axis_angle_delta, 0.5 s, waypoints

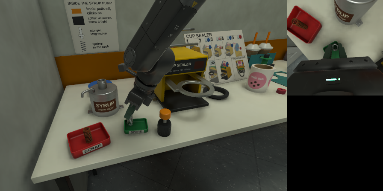R 631 36 55, 41 15 -90, 33 -94 0, 21. Camera 306 355 372, 55 -68 -48, -78 -62 -2

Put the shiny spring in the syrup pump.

position: 0.1 0.0 0.4; gripper: 0.0
